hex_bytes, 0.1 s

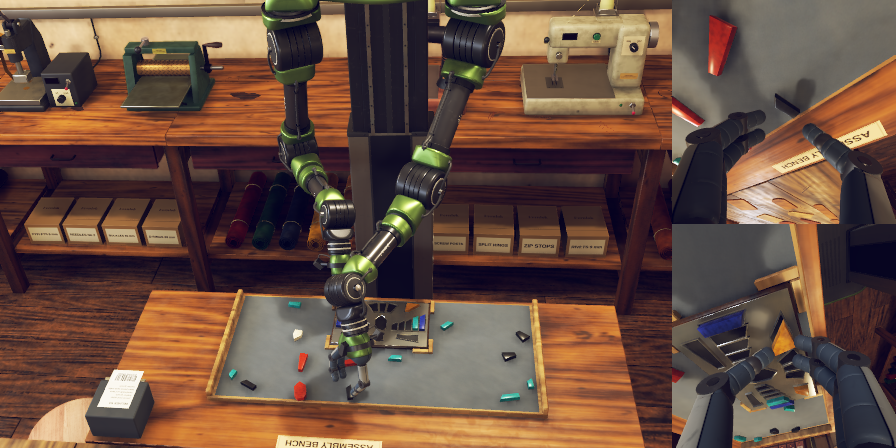R -45 1430 1547, 26 97 -1, 32 -7 94, 20, tips 0 -19 145, 12 19 147, -12 16 146. L -74 1432 1257, -23 97 -9, 58 6 -81, 41, tips 0 29 146, 12 -28 147, -12 -28 147. Base. Camera 2356, -4 61 79, 100 7 0

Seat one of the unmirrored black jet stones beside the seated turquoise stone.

800800800800800800F64800800800800800800800800800800800800800800800AE0800800800800800800800800800800800800
